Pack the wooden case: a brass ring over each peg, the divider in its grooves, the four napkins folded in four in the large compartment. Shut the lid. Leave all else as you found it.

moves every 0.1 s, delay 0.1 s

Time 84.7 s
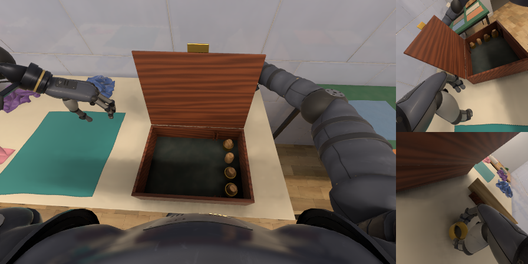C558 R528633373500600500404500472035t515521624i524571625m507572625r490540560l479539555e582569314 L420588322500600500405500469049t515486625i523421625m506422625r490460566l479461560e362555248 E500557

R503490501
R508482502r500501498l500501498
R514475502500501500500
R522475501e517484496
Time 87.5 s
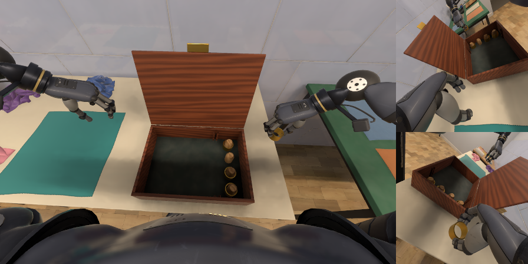C558 R568606316500600500400500506035t517521624i524571625m507571625r490543556l478542551e638553254 L420588322500600500405500469049t515486625i523421625m506422625r490460566l479461560e362555248 E500557

R460499487500504500500
R459499488500505500500e496501518
R458499488500505500500e495501522
R459499489500505501500e493501525
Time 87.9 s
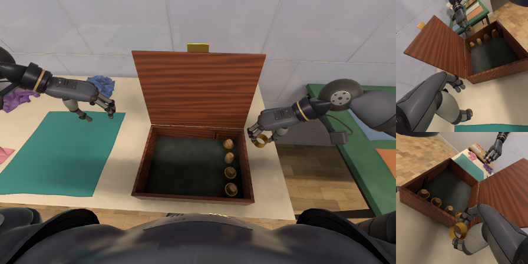C558 R551606310501600500401501513035t517521624i524571625m507571625r490543556l478542551e636553262 L420588322500600500405500469049t515486625i523421625m506422625r490460566l479461560e362555248 E500557

R461501489500505501500
R467505491500506500500
R475511492500508500500
R484515494500509501500t500518496
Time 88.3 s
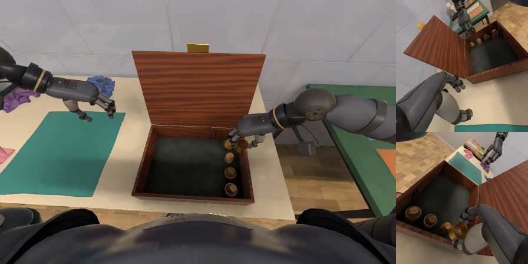C558 R535608305501600500402501522035t517521624i524571625m507571625r490543556l478542551e631556273 L420588322500600500405500469049t515486625i523421625m506422625r490460566l479461560e362555248 E500557

R492519496500509501500
R496518498500508500500
R498514499500506500500
R499508499
